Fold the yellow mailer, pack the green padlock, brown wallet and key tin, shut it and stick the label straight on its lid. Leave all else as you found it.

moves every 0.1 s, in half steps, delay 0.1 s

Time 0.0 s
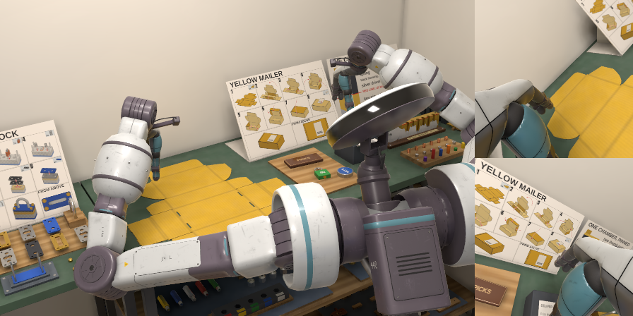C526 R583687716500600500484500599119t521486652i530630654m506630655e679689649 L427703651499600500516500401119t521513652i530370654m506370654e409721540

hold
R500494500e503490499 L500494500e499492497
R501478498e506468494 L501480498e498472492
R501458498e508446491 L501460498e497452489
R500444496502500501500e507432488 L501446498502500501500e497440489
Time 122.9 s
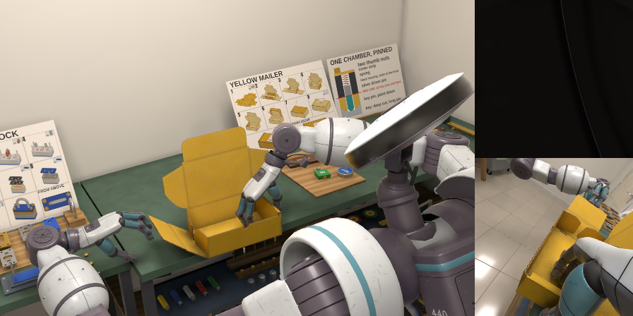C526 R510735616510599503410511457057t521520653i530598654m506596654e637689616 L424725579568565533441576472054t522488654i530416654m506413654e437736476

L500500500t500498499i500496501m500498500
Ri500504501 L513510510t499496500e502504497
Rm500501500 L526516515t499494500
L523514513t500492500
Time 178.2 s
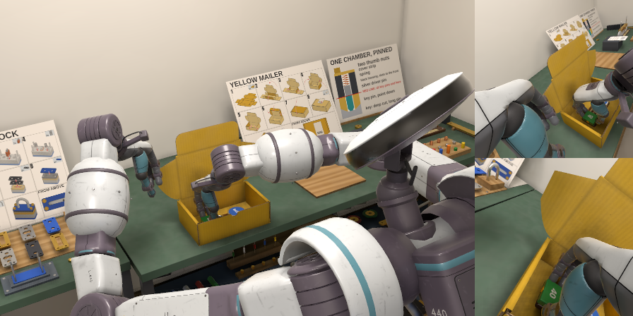C526 R470732618501600500455500589038t521527653i530586654m506586654e595680614 L434689593525597498493500400036t521470653i530414655m506414655e424708481

hold
Rt500501500i500501500m500501500
Rt500500499i500501500m500501500
Rt500497500i500504500m500504500
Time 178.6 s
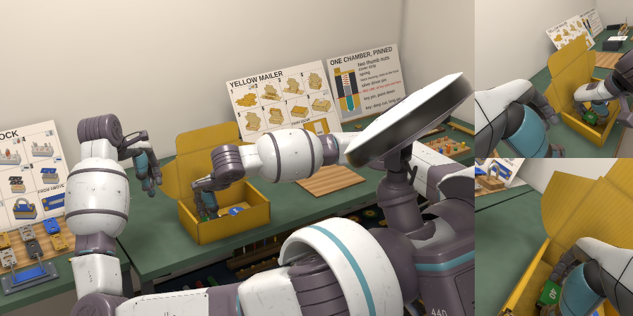C526 R470732618501600500455500589042t522525653i530588655m506588655e595680614 L434689593525597498493500400036t521470653i530414655m506414655e424708481

Rt500496500i500504500
Rt500497500
Rt499500500m500502500
R501478498t500502500
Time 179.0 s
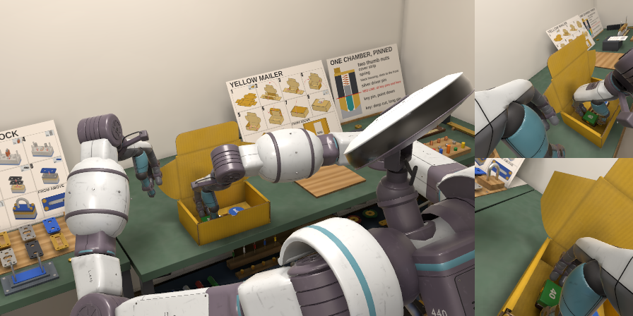C526 R470732618501600501455500589049t521522653i530592655m506591655e595680614 L434689593525597498493500400036t521470653i530414655m506414655e424708481

R502436497
R520408502t500504500i500496500m500495500e518452508 L508480509
R554412515t500505500i500495500e549452514 L523446525
R585428528m500495500e580462518 L535418539501494498500
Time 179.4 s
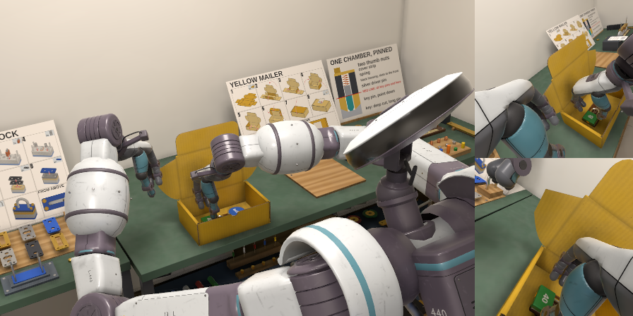C526 R471722617500600501455500589047t521524653i530591655m506592655e596675615 L435689594526597498493500400036t521470653i530414655m506414655e424708482

R599438536m500499500e594472517 L543408545500484496500
R602446540495500509500t501509499i499494499m500497499e617484514 L542410547501476494500
R605456542488500521500t500501500i500499500m500499500e643508508 L539412548502474492500
R610464545483500530500t500504499i500497499m500498499e667526499 L544426553502474492500
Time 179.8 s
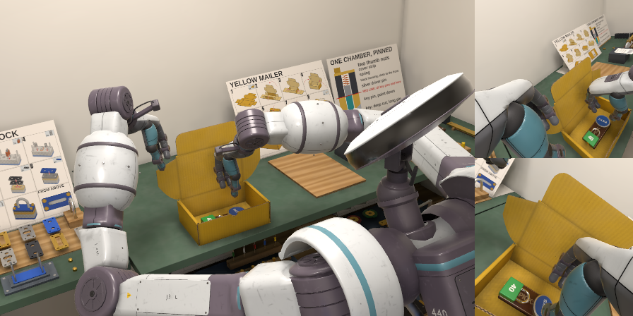C526 R489709623498600500455499589037t522529653i530586655m506587655e615669618 L442672602528596501502500400036t521470653i530414655m506414655e425699495

R615472549480500535500t499497500i500503500m500501500e669536486 L555448566502474492500
R615476552479500536500e674534473 L562472577502472492500
R615480552479500536500t500497501e670532461 L562494584502472492500
R608478557481500537500e656528453 L562502584502472492500
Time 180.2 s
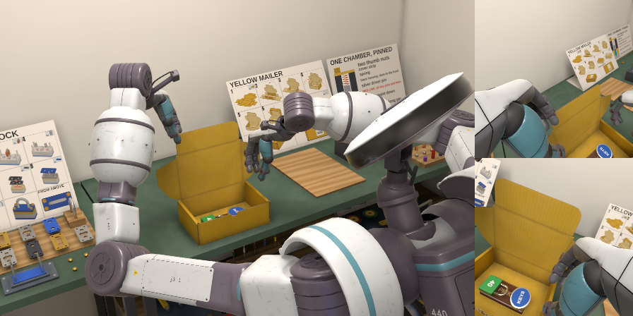C526 R510702632476597489455499589035t521530653i530586654m506586654e647675616 L452660615534594507520500402036t521470653i530414655m506414655e430692507

R596478569481500537500e634524450 L563508582502474492500
R568480587481500537500 L565508583504476493500
R529482606479500536500 L564506585504478493500
R496490615479500536500 L550508570503484495500
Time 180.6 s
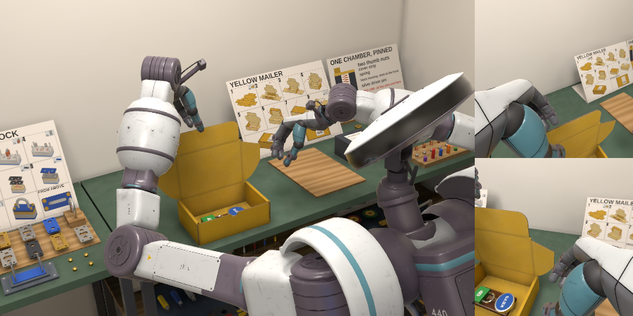C526 R527697644454586478455499589038t521529653i530587654m506587654e674679607 L465661632537592515537500407036t521470653i530414655m506414655e438691519

R477492621481502537500e475534507 L524506539
R463496613483502538500e455536514
R447498596483502538500 L498500496
R428506565485502535500
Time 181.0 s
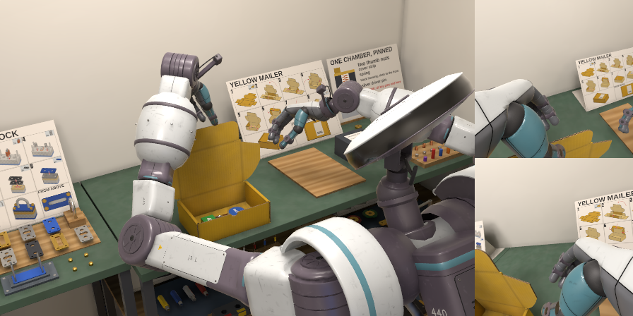C526 R524694667435568467455500589037t521529653i530587654m506587654e670686608 L472662641538591518544499410036t521470653i530414655m506414655e443691526

R406518523487502527500
R413520494492502518500
R449514489
hold
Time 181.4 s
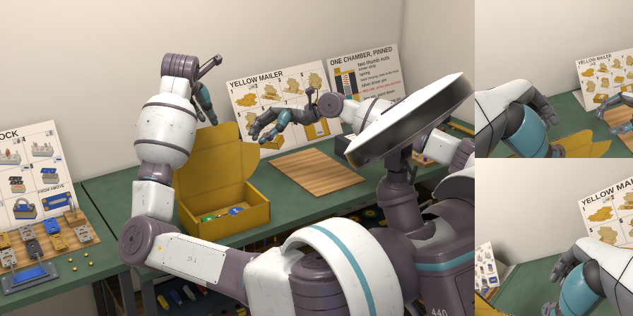C526 R508695674424551461455500589037t521529653i530587654m506587654e656695611 L472662641538591518544500410036t521470653i530414655m506414655e443691526

R501498498
R501500498
L501504503
L502524504
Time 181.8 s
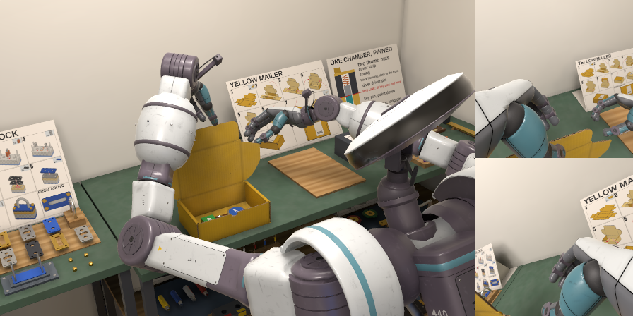C526 R506695673422550462455499590037t521529653i530587654m506587654e655695611 L472661641538591519544500410036t521470653i530414655m506414655e443691526

L510542503
L514556503e498532487
L514550503
L508534502
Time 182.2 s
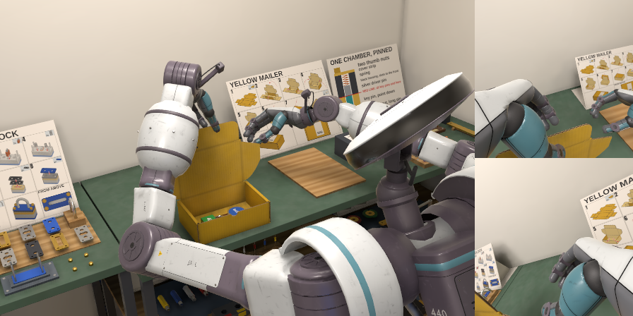C526 R506695673423550462455500590037t521529653i530587654m506587654e655696611 L473668642538591518544500410036t521470653i530414655m506414655e443696524

L503512502
hold
Lt500498500i500503500m500502500
Lt500495500i500506500m500505500
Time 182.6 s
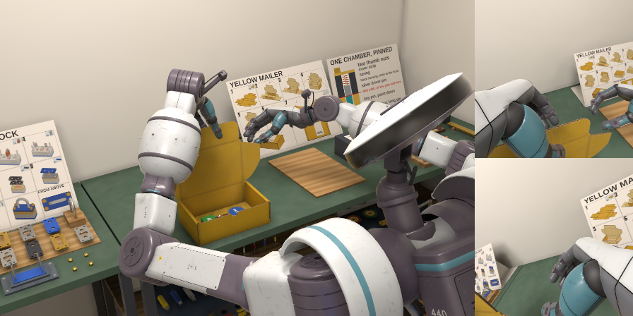C526 R506695673423550462455499590037t521529653i530587654m506587654e655696611 L474673642538591518544500410036t521470653i530414655m506414655e443698523

Li500507500m500505500
Lt500496500i500507500m500505500
Lt500496500i500507500m500506500
Li500507500m500505500
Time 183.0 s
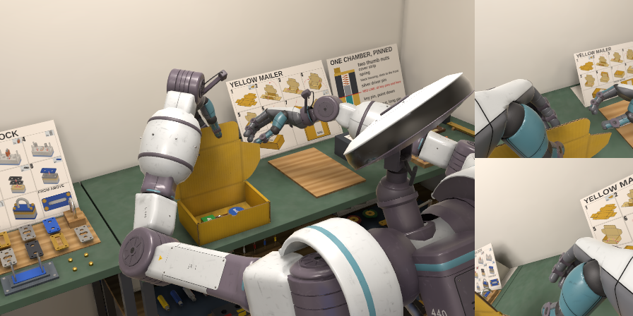C526 R506695673423550462455500590037t521529653i530587654m506587654e655696611 L474673642538591518544500410024t521465653i530422655m506420655e443698523

Lt500496500i500507500m500506500
Lt500496500i500507500m500506500
Lt500496500i500507499m500506500
Lt500496500i500506499m500506500
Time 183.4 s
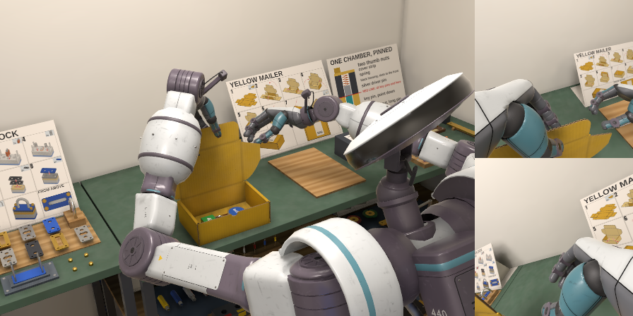C526 R506695673423550462455500590037t521529653i530587654m506587654e655696611 L474673642538591518544500410011t521461653i530431655m506427655e443698523

Lt500495500m500506499
Lt500495500m500506500
Lt500495500
Lt500496499i500504499m500501500
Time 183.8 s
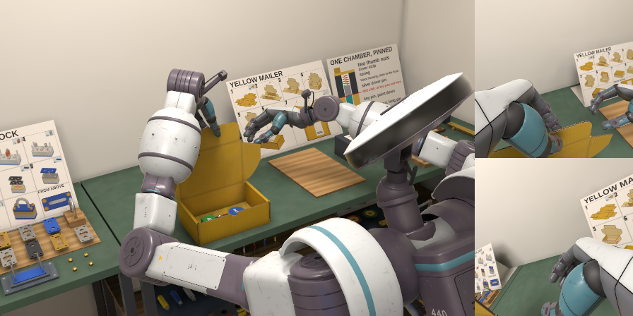C526 R506695673423550462455500590037t521529653i530587654m506587654e655696611 L474673642538591518544500410001t521456653i530435655m506434655e443698523

Lt501485495i500511496m501503497
Lt503475490i499517492m501507495
L500502500t503473489i499519491m501508495
L500506500t503473489i499520491m500509496
L500510500
L500516500
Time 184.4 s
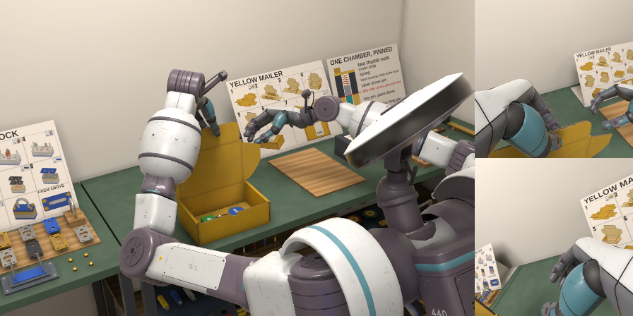C526 R506695673423550462455499590037t521529653i530587654m506587654e655696611 L474673642538591519544500410000t521453653i529436654m506436654e443698523

L500522500
hold
hold
hold
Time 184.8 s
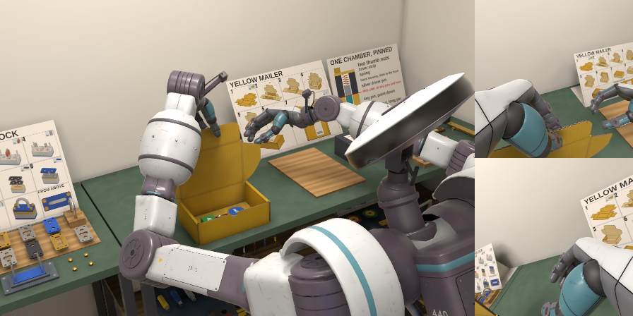C526 R506695673422550462455499590037t521529653i530587654m506587654e655696611 L475673641538590519544501410000t522454653i530437654m505436654e443699523

R486516492
R479524481e498502499
R486524476
R505508480
R517504475
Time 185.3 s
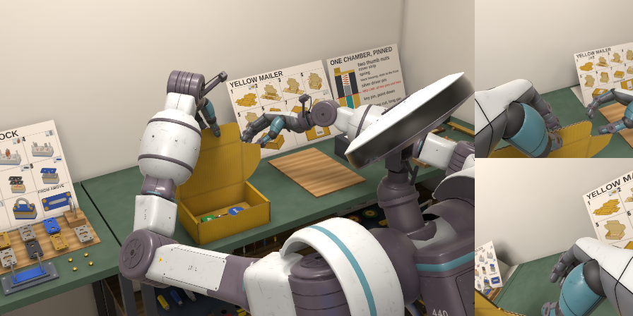C526 R504698670422550462455499590037t521529653i530587654m506587654e655696611 L474673641538590519544501410000t522454653i530437654m505436654e443699523

R516502472
R508502466
R501502462
R494502458
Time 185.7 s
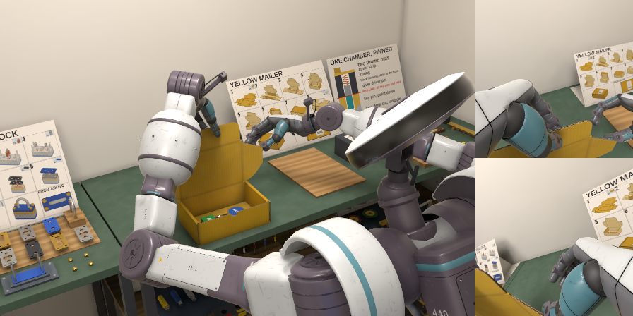C526 R507698664422550462456499590036t522531653i530587654m506587654e660696609 L475673641538590519544501410000t522454653i530437654m505436654e443699523

R487502458
R476502461t501497500e498492503
R469502466
R467502474t502496500
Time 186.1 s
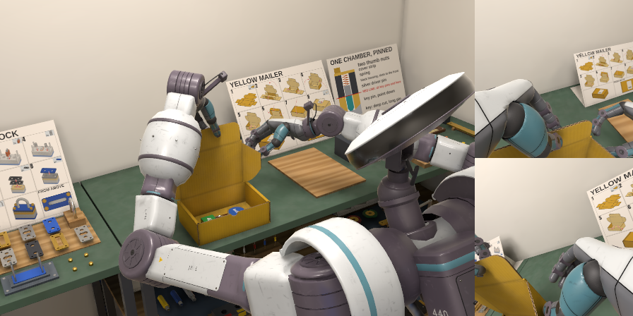C526 R505698655422550462456499590035t520531653i530587654m506587654e662696609 L475673641538590519544501410000t522454653i530437654m505436654e443699523

R466502483t502498500m500499500
R469504489t502501500m500499500
R470504492t502507500i500497500m500498500
R471504498t502515497i500491498m500496499
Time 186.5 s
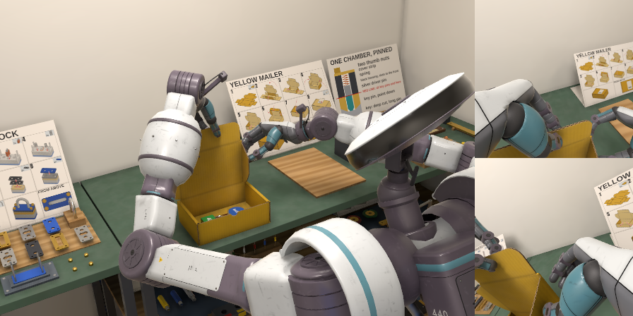C526 R499698651422550462455499589036t520530652i530587654m506586654e659696610 L475673641538590519544501410000t522454653i530437654m505436654e443699523

R473504498t502517496i500489497m500495498
R476504502t503523493i500486496m500492497
R477504503t502512497i500494499m500496499
R481502505t501505500i500500501m500499501
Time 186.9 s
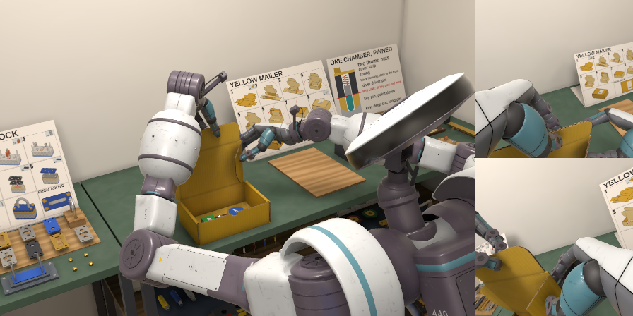C526 R495698650423550462455499589015t521543650i530576651m506580652e655697611 L474673641538590519544501410000t522453653i530437654m505436654e443699523

R483502506t501503500i500500501m500499501
R487502506t501505499i500498500m500497500
R487504506t502508498i500496499m500496499
Rt502509497i500495499m500496499
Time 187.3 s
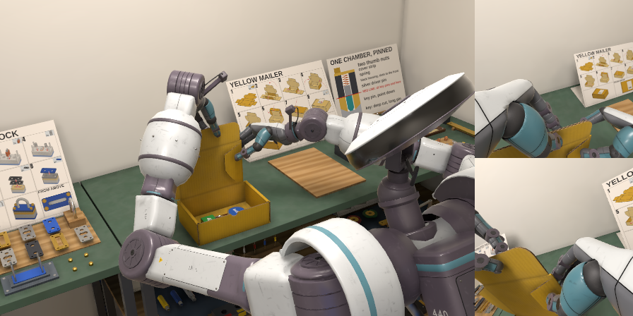C526 R492698650423550462455499589009t521546650i530573652m506577653e652697612 L474673642538591519544501410000t522453653i530437654m505436654e443699523

Rt502510498
Rt502511497i500496499m500497500
Rt503512497i500495499
Rt503513496i500494498m500497500
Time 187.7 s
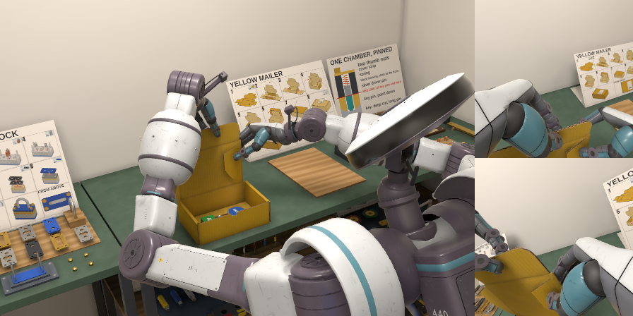C526 R492698650422550462455499590003t521548650i530570652m506573652e651697612 L474673642538591519544501410000t522454653i530437654m505435654e443699523

Rt503514496i500492498m500497500
Rt503515495i500491497m500496499
Rt503517494i499490497
Rt503519493i499489496m501496498
Rt503520493m501495499
Rt504521492i500488495
Ri500487495m500495498
Rt504521491
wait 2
Rt502511496i500494498m500498499
Rt500500501i500499500m500499500
Rt500499500i500501500m500501500
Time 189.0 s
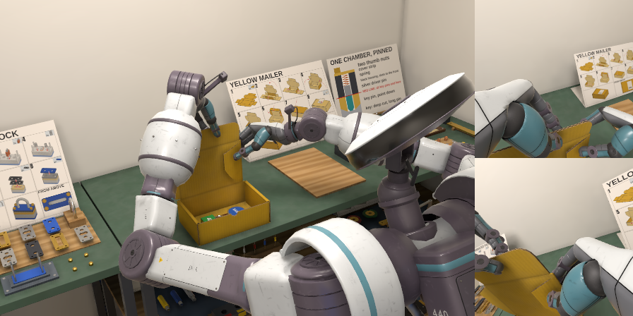C526 R492698650422550462456499590001t521549651i530570653m506570653e652697612 L474673642538591519544501410000t522454653i530437654m505435654e443699523

hold
Rt501501499i500502500m500502500
Rt501500499m500502500
Rt501496499i500505500m500506500
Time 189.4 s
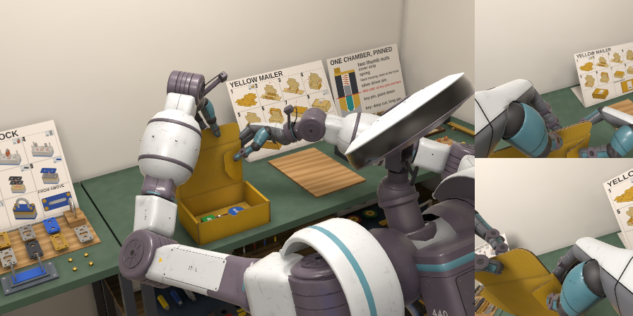C526 R491698650422550462455499590005t520546651i530571653m506571653e651697612 L474673641538591519544501410000t522454653i530437654m505436654e443699523

Rt501488501i500511501m500510501
Rt501483502i500514502m500512502
Rt502483502
Rt502488501m500505501
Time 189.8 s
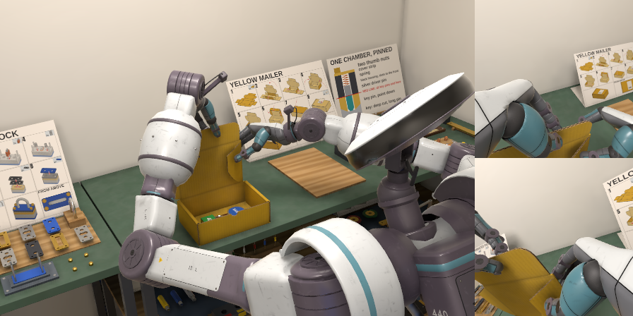C526 R491698650422550462455499590027t521534652i530581654m506581654e651697612 L474673641538591519544501410000t522454653i530437654m505436654e443699523

Rt502493500
Rt501497500
Rt501500500m500501500
Rt500503501
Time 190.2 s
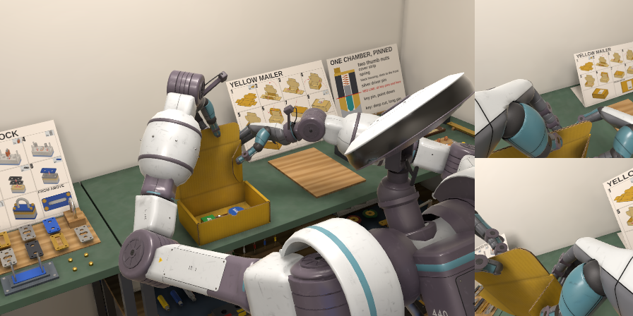C526 R491698650422550462455499590044t522522653i530586655m506586655e651697612 L474673641538591519544501410000t522454653i530437654m505436654e443699523

Rt500504501
R501504503t500505500 L500516504
R506504501t500506500 L500506504
R515504502t500506499 L500502504t501486495i499509496m501505498
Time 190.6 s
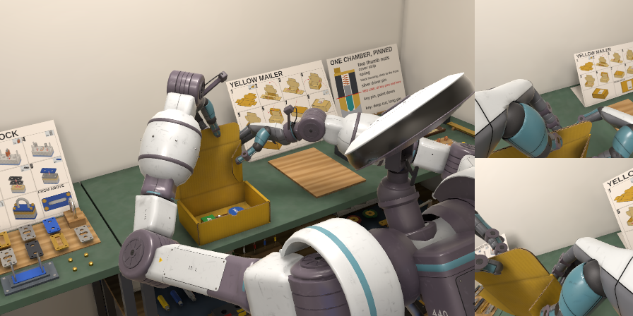C526 R491698650422550462455499590042t522524654i530586655m506587655e651697612 L474673641538591519544501410000t522454653i530437654m505436654e443699523

R526502503t499506499 L500500504t501500500i500501500m500501500
R534500505e531490495 L502498501t500501500i500499500m500499500
R539498508
R541498517 Lt500500499i500499499m500499499
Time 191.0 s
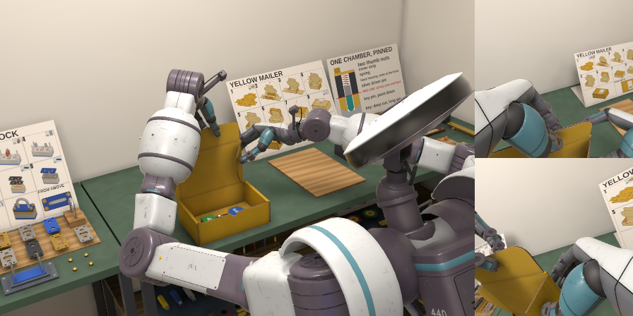C526 R496699651422550462456500590036t521530653i530586655m506587655e656697611 L474673642538591518544500410000t522456653i531436655m505435654e443698523

R543500525t500499500 Li500499500m500499500
R550484533 L489480496t500504500i500495500m500494500
R556454535 L472442489t500509500i500487500m500489500
R549420528503500495500e521454503 L444422482502498497500t500511500i500485500m500487500
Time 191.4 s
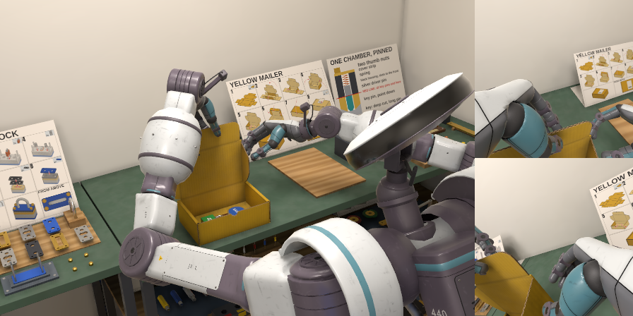C526 R504698655422550462456500590036t521530653i530586655m506587655e662695609 L474672642538591518544500410004t522457653i531433655m505433654e443698523

R525398517507500483500e497434514 L417436476506498490500t500511500i500486500m501487500
R499388506512498475500e470420524 L395476474508500482500t500509500i499490500m501489500
R475388499514498471500e446416529 L379508477512500475500
R458400490514500471500e430418529 L377528481514500471500t500502500
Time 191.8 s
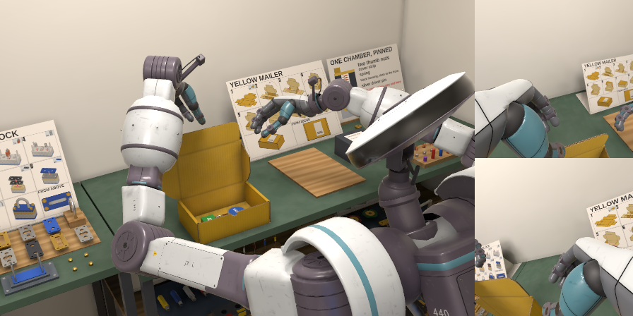C526 R511679660427558464455500590036t521530653i530586655m506587655e663684611 L460659638543588522544500410033t522470653i530417654m506417654e438692520

R440410480514500471500e415418527 L380532480515498469500t500499500
R423436465515500469500e401424524 L394542481515498469500
R407466454515500469500e390430520 L406566483515498469500
R396488448517500470500e386438513 L426592488515500469500
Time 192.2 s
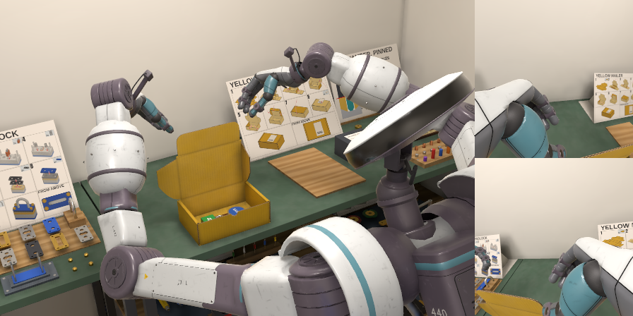C526 R501663656440574470455500589036t521530653i530586655m506587655e647668617 L437664634560575530545500410037t522471653i530414654m506413654e434701510

R394500448516500472500e388442507 L447612493515500469500
R396502448515500474500e384448501 L466620495514498471500
R399502447511500476500e384450493 L475622495512498475500
R419496456509500484500 L481590496508500482500
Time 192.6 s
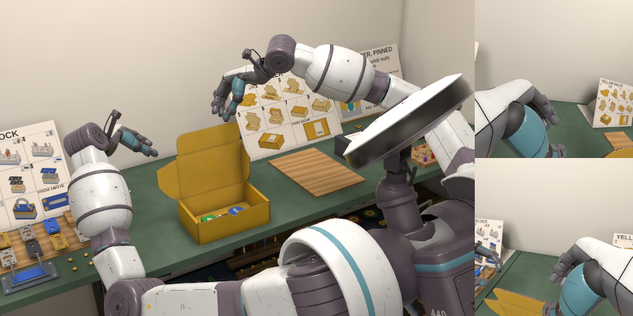C526 R481662647456587478455500589036t521530653i530586655m506587655e624657618 L426684632573558536545500410037t522471653i530414654m506413654e437718502

R458500476 L490552497
R491504495 L500514500501500498500
hold
hold
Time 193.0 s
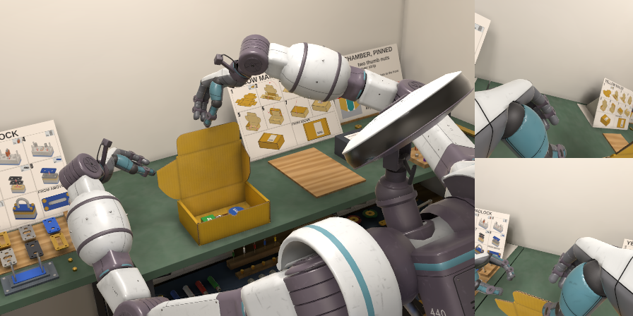C526 R470662641463591481455500589036t521530653i530586655m506587655e612652617 L423696631578550539545500410037t522471653i530414654m506413654e440725499

hold
hold
R496500500
R496500500 L498500499
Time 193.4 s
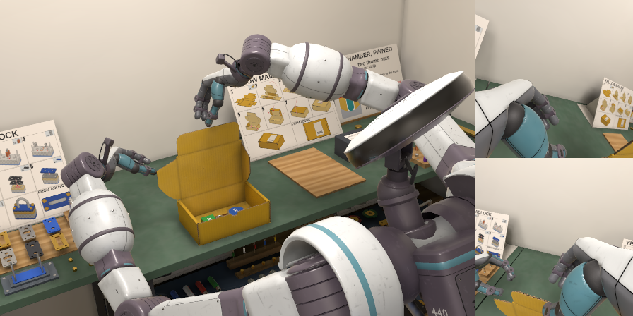C526 R471662641462591481455500589036t521530653i530586655m506587655e612652617 L424695632577550539545500411037t522471653i530414654m506413654e440725499

R498498499
hold
hold
hold
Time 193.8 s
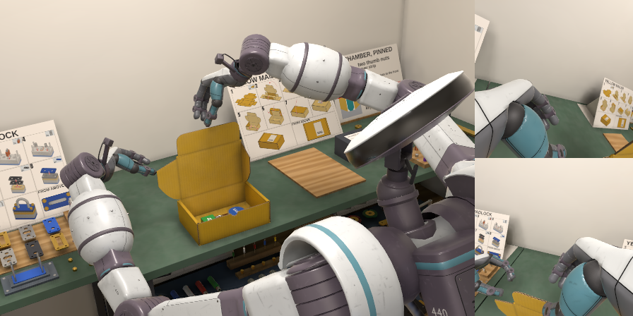C526 R470662641462591481455500589036t521530653i530586655m506587655e612652617 L424695632577550539545500411037t522471653i530414654m506413654e440725499

R494522494
R491544488
R487560483 L500500500
R487554486e496520502
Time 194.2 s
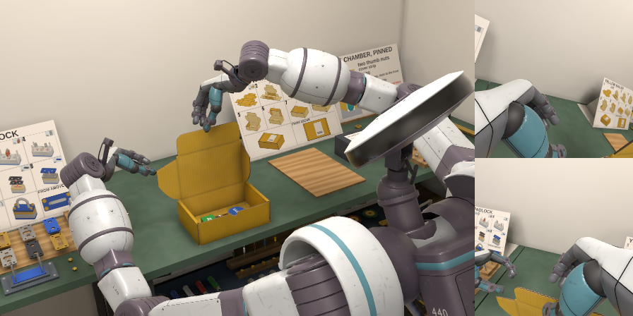C526 R469667639462591481455500589036t521530653i530586655m506587655e611654617 L424695631577550539545500411037t522471653i530414654m506413654e440725499

R492534491
hold
R501496498
Rt500501500i500498500m500498500
